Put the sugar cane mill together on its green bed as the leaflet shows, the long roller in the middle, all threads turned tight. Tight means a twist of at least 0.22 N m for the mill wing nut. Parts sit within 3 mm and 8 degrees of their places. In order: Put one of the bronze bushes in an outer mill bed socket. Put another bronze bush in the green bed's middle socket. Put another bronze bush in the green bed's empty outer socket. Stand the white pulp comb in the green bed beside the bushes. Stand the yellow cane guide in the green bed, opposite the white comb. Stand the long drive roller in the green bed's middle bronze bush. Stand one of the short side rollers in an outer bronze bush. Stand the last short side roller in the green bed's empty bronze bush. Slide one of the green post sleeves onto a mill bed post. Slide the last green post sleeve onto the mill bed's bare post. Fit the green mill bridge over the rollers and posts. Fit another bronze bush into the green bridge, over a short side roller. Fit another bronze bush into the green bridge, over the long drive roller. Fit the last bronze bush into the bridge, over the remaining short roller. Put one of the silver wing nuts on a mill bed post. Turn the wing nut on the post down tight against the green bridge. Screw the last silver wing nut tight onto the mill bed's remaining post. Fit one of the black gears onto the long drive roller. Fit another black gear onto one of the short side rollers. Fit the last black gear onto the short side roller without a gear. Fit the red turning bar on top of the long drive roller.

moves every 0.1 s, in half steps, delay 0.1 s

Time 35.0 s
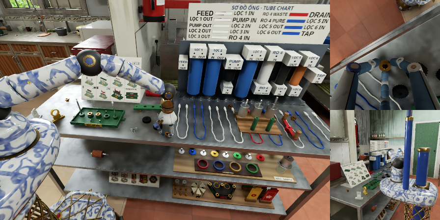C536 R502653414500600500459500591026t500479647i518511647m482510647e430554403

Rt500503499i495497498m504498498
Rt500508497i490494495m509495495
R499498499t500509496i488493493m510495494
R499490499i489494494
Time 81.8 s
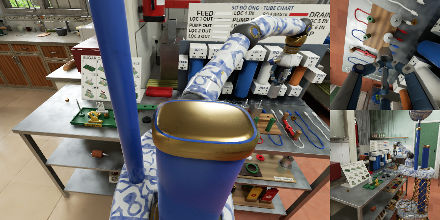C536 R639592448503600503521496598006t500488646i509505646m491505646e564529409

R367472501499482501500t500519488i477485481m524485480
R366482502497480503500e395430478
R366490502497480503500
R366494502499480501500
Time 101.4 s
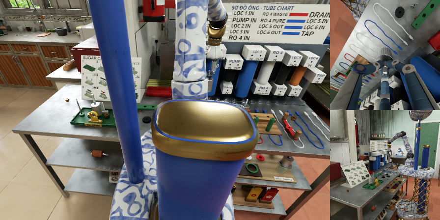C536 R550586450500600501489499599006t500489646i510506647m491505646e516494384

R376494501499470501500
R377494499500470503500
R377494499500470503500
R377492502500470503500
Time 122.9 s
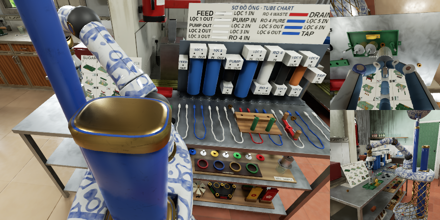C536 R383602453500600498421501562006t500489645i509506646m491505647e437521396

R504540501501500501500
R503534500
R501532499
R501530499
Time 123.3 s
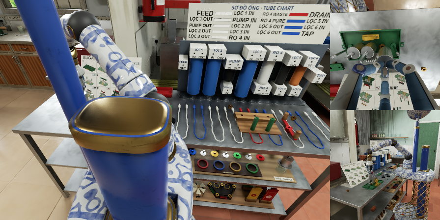C536 R383613454499600499421500562006t500489645i509506646m491505647e436523398

R501522499
R501512499
R501504499
hold
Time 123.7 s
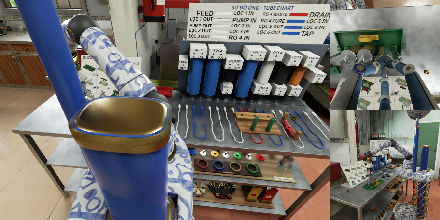C536 R383620453499600499421500562006t500489645i509506646m491505647e435526399

R503494500
hold
hold
hold
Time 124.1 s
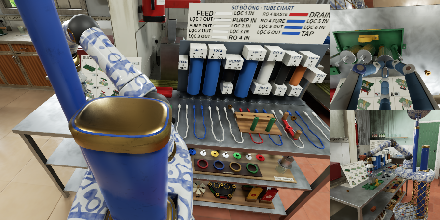C536 R384621454499600499421500562006t500489645i509506646m491505647e435526399

hold
hold
R506496497500498500500
R510502493500496500500
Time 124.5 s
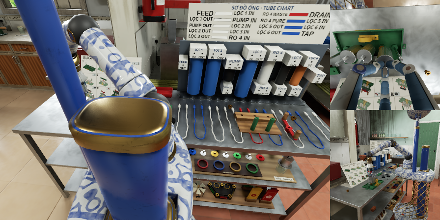C536 R384621454499600499421500562006t500489645i509506646m491505647e435526399

R514506491503494500500
R516508490503494500500
R511506494500496500500
R504504499
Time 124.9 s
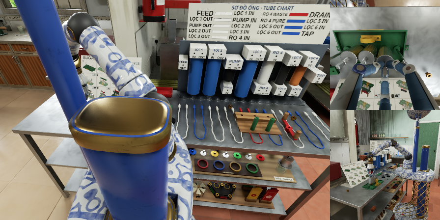C536 R386623452499600500419499559006t500489645i509506646m491505647e435524398

R501506499501500501500
R501510496503500500500
R500514494504500499500
R499520496
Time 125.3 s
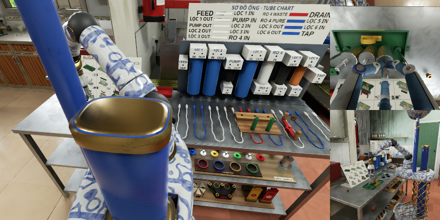C536 R387625452499600501419498558006t500490645i509506646m491506647e435524398

Rt500516491i474487481
R503518497t500517490i476485482m527484479
hold
hold
R503508497
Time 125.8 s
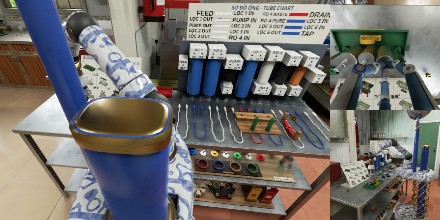C536 R386625452499600503419497558005t500490645i509506645m490505647e435524397

R503498497
R501488499
R501482499
R500482500
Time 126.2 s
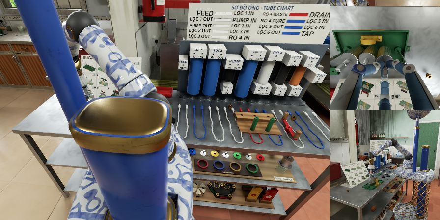C536 R386624451499600502419498558006t500489645i510505646m490505647e435523397

R501486499
hold
hold
hold
hold
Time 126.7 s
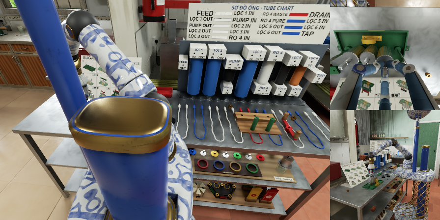C536 R386623451499600502419498558006t500489645i510505646m490505647e436522397

hold
R500498503
R499502504
R500504503
R500502500
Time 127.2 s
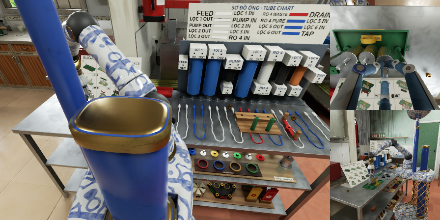C536 R386624452500600502419498558006t500489645i510505646m490505647e435523397

R501504499501502501500t500519488m526485480
R503508497
R503508497501500501500
R503506497
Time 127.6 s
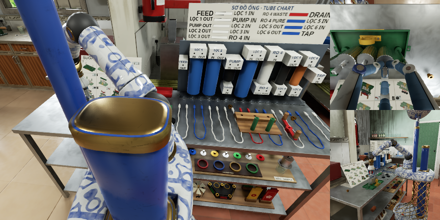C536 R386627452499600503419497559006t500489645i509505646m490505647e435524398

R503500497503500500500
hold
hold
hold
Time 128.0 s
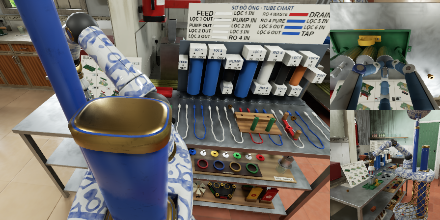C536 R386628452499600504419497559006t500489645i510505646m490505647e435524397

R501500499t500510495i486493492m514492492
Rt500499500i499500500m501500500
Ri501500500m499500500
Rt500499500i501501500m499501500
R500500500t500499499i501501499m499501499
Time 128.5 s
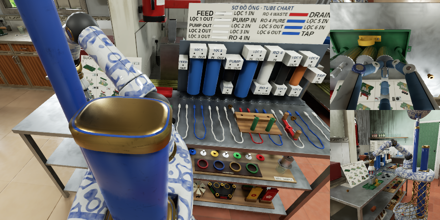C536 R386628451499600504419496559010t500487646i511506647m489506648e435524397

Rt500498499i502501499m498501499
Rt500493500i506503500m493504499
Rt500493501m494504500
Rt500496501m496503500
Rm499501500
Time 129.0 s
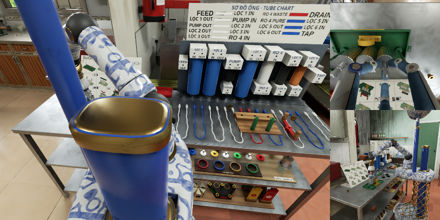C536 R386628451499600504419496559021t500481646i516509646m484509647e434524397

hold
hold
R500496500
R500490500
R501476499
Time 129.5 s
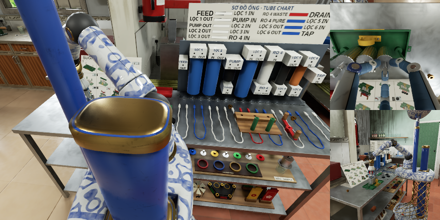C536 R386628451499600504419497559024t500480646i517510647m483510647e435524397

R501462499
R500452500
R503444500500502500500t500497500i502502500m498501500
R521436498499506501500t500492500i507504500m493504500
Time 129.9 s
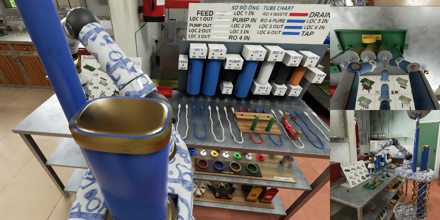C536 R386619451499600504419496559024t500480646i518510647m483510647e436521396

R544434496499510501500
R576444491499514499500e547444470
R605458488499520499500t500498500e556440466
R622472485497524500500e565442466
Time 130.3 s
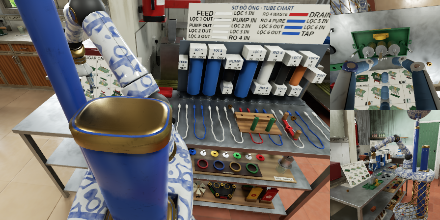C536 R399606450498600504425496566039t500473646i524514647m476514647e444511391

R631484484497526500500
R631492484499526499500
R631498484499528499500
R631500484497530500500
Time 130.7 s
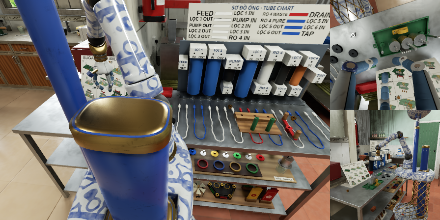C536 R427603447498600504439495579040t500472646i524514647m476514647e459499384

R629500484497532500500
R630500485499534499500
R631500484497534497500
R629500484497536497500
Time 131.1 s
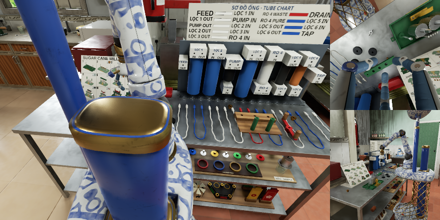C536 R455603444498600504460496592040t500472646i524514647m476514647e473493379

R627500485499536499500
R629500484497536500500
R629500484497538500500
R627500485499538499500
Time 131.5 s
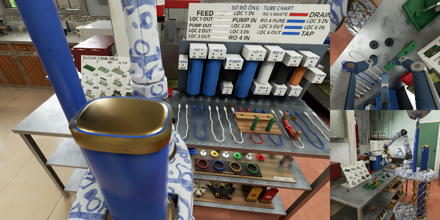C536 R483603440498600503486497599040t500472646i524514647m476514647e482491375

R627500485497538497500
R627500485497538497500
R629500487499538499500e509506525
R630500485499538499500
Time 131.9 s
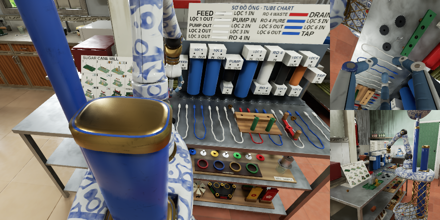C536 R510603438498600502515498599040t500472646i524514647m476514647e488491376

R629500487500538497500
R629500484499536496500
R629500484497536497500
R629500484499536499500
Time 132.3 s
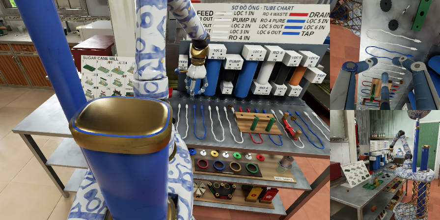C536 R538603434499600502541499591040t500472646i524514647m476514647e491493385

R630500485500536497500
R630500485500534497500e550538563
R629502484500534497500
R629506484500532497500
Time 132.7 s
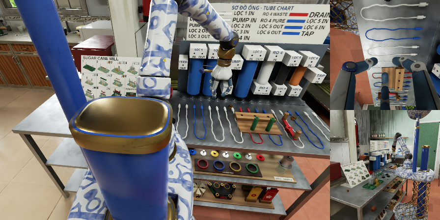C536 R566603432499600501564500577040t500472646i524514647m476514647e500500398

R629510484500530497500
R630516485500530497500
R629524487500528497500
R624538485501526499500e595580521
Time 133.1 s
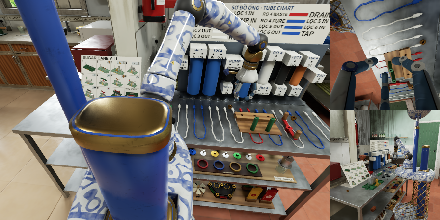C536 R594606428499600500580500560040t500472646i524514647m476514647e518512408

R616552485501524499500
R595568490500520497500
R569576493500516497500
R540568497501510496500
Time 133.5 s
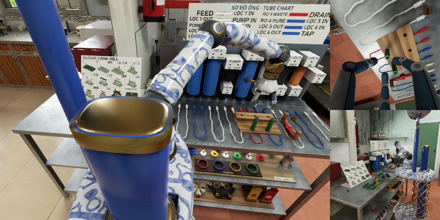C536 R617618426499600499589501546040t500472646i524514647m476514647e539530411

R517554500503506497500
R504534501501504499500
R501516501
hold
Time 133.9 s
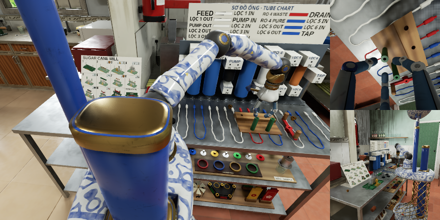C536 R620628425500600500591500541040t500472646i524514647m476514647e545539411

hold
R500500500
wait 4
R499500501
hold
hold
hold
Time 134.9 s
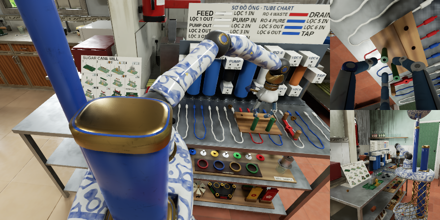C536 R620628426500600500591500541040t500472646i524514647m476514647e545539411

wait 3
R499506499
R497516500
R497534500
R497548500
R497538500
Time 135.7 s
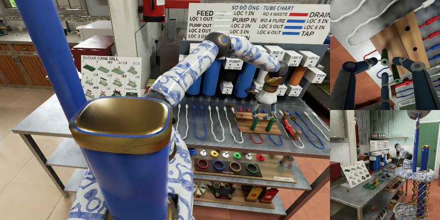C536 R620632425500600500591500541040t500472646i524514647m476514647e545541412

R499522499
R500508500
R500502500
hold
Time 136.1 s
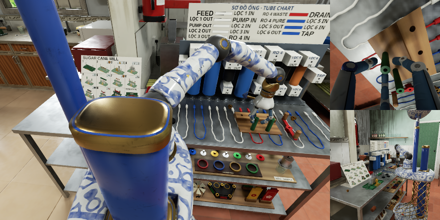C536 R619638425500600500591500541040t500472646i524514647m476514647e546543412

Rt500502500i497499500m503499500
Rt500504500i495498500m505497500
Rt500504500
Rt500504500i496497500m505497500
Rt500504500i496497500m505497500
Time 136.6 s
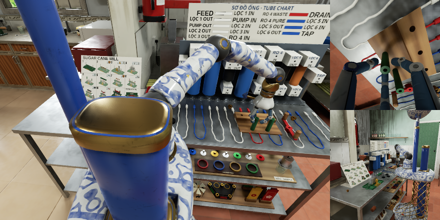C536 R619638425500600500591500541032t500476646i521512647m479512647e546543412

Rt500504500i496497500m505497500
Rt500504500i495497500m505497500
Rt500504501i495497500m505497500
Rt500504501i499500500m505497500
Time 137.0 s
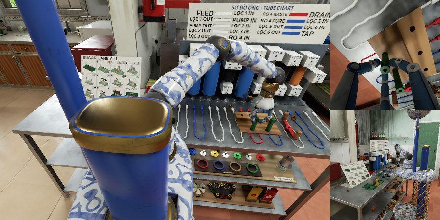C536 R619638425500600500591500541022t500480646i516509647m485509647e546543412

Rt500501500i498499499m502499499
Rt500504497i492496496m507496496
Rt500508495i487492493m512493493
Rt500507496i488493494m511494494
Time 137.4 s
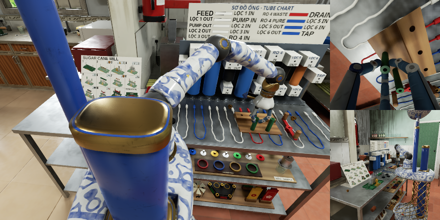C536 R619638425500600500591500541019t500482647i516509647m486508647e546543412

R500494500i489494495m510495495
R500488500
R500484500i490494495
R500484500
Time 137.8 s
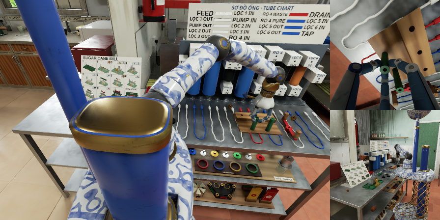C536 R619637426500600500591500541017t500482646i515508647m487507647e546543412

R500488500
Rt500508497i488493494m511494494
Rt500509496i487492493m512494493
Rt500510495i486491492m513493492
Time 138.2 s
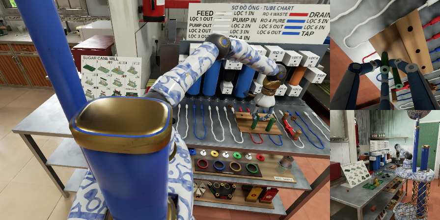C536 R620635426500600500591500541017t500482646i515508647m487507647e545542412

Rm513493493
R500496500
R500488500
R499470499500498500500
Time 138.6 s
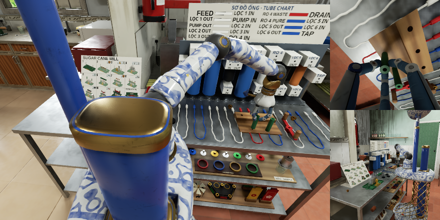C536 R620635426500600500591500541017t500482646i515508647m487507646e545542412

R494452500e487476499
R484428501500494500500e475460500
R470410504500490500500e463444497
R446402506500486500500e443426495
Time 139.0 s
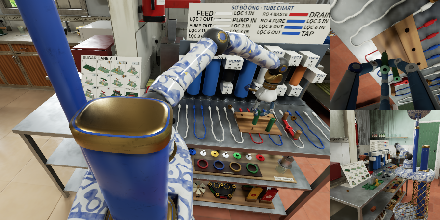C536 R618625426500600500590500544017t500482646i515508647m487507646e542536411

R421404509499482501500e424416492
R400416510499482501500e409416489
R388430513499480501500e402420482
R381446515499478501500e405428474
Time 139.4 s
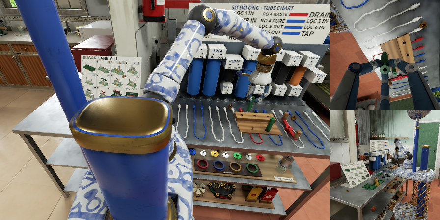C536 R602605427501600501584499554017t500482646i515508647m487507646e526518409

R376456515499478501500e406434464
R373466515499476504500
R373472515499474504500
R373480518499474501500
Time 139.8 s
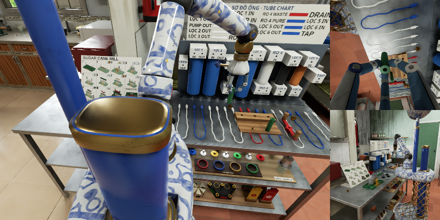C536 R576596430501600501574499568017t500482646i515508647m488507646e505503401

R371484516499474501500
R371488516497474503500
R371490516497472503500
R371492516499472501500
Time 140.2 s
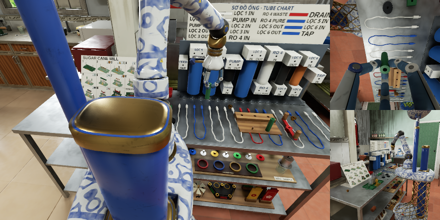C536 R548592433500600501559499581017t500482646i515508647m488507646e493493385

R373496515500472503500
R371498516500470503500i486490492m512494494
R373498518499470501500
R373500518499470501500
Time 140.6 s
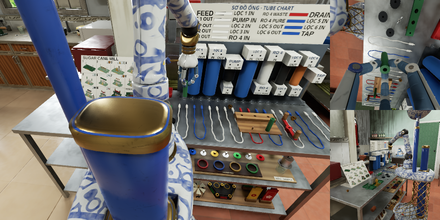C536 R520591436500600501540499592017t500482646i515508647m488507646e490490371

R371500516500470503500
R371498516500472503500
R371498516500472503500
R371500516500470503500
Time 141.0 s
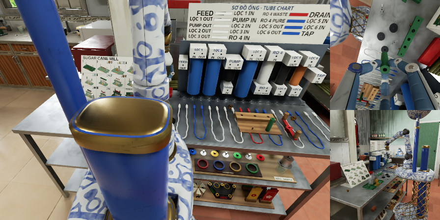C536 R493591440500600500519500598017t500482646i515508647m488507646e488489369

R371500516500470503500
R371500516501472501500
R371500516501472501500e446512523
R370500515500472503500
